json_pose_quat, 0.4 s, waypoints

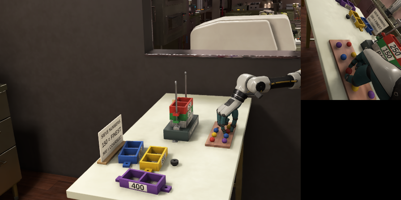R 383 -344 786, 1 0 -100, 97 24 1, 10, tips 15 29 124, 15 64 126, 6 43 75, -10 40 66, -22 39 59. Base. Camera 880 961 1375, -12 -94 -31, -99 14 -5
{"arm": {"position": [0.383, -0.344, 0.786], "rotation": [0.002, 0.615, 0.789, 0.002], "gripper": 0.010, "thumb": [0.015, 0.029, 0.124], "index": [0.015, 0.064, 0.126], "middle": [0.006, 0.043, 0.075], "ring": [-0.010, 0.040, 0.066], "little": [-0.022, 0.039, 0.059]}, "base": [0.000, 0.000, 0.000]}

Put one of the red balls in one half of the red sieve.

{"arm": {"position": [0.386, -0.347, 0.804], "rotation": [0.000, 0.611, 0.791, 0.000], "gripper": 0.000, "thumb": [0.016, 0.041, 0.121], "index": [0.018, 0.051, 0.122], "middle": [0.006, 0.044, 0.069], "ring": [-0.010, 0.040, 0.061], "little": [-0.020, 0.040, 0.055]}}
